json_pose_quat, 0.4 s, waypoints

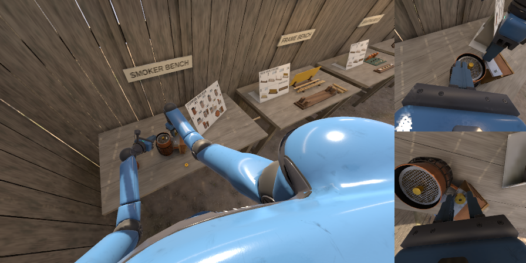R 662 -129 173, 0 0 -100, 42 -91 0, 33. L 657 16 212, 64 -58 -50, -67 -74 0, 2. Base. Head -25 52. Camera 98 -32 904, 56 -26 -79, -42 -91 0
{"right": {"position": [0.662, -0.129, 0.173], "rotation": [0.000, -0.977, -0.213, 0.000], "gripper": 0.033}, "left": {"position": [0.657, 0.016, 0.212], "rotation": [0.181, 0.808, -0.314, 0.464], "gripper": 0.002}, "base": [0.000, 0.000, 0.000], "head": [-0.437, 0.910]}

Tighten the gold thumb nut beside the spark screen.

{"right": {"position": [0.663, -0.128, 0.174], "rotation": [0.000, -0.963, -0.271, 0.000], "gripper": 0.039}, "left": {"position": [0.658, 0.016, 0.212], "rotation": [0.181, 0.809, -0.314, 0.463], "gripper": 0.006}, "base": [0.000, 0.000, -0.001]}
